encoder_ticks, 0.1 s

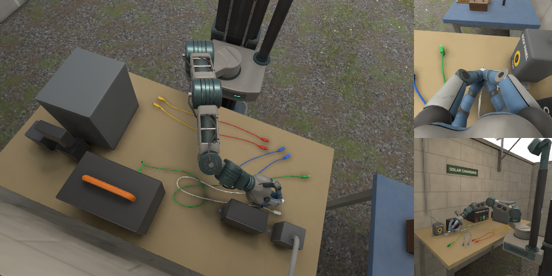R joints 39 -60 63 59 -56 20 103, 614 338 62, -2 82 -57, 71 -39 -59, 3, tips 0 -8 159, 10 0 160, 0 14 156, -14 0 155. Torso joints 537. Base. Camera 858 53 922, -43 -4 -90, -27 96 9
2495,1367,2762,2725,1413,2272,3220,3,0,-8,159,10,0,160,0,14,156,-14,0,155,537,0,0,2048

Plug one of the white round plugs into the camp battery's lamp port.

2627,1243,2710,2802,1471,2240,3217,0,0,5,152,-8,0,150,0,5,152,-6,0,151,539,0,0,2048
